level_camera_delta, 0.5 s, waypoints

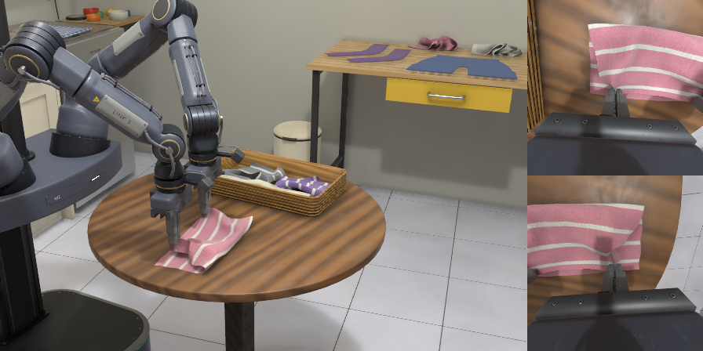R -198 686 1268, 0 100 0, -32 0 -95, 2. L -142 687 1421, 0 100 0, -33 0 -94, 2. Camera 731, 0 39 92, 100 0 0

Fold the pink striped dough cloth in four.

R492520503500500500498 L491518503500500500498
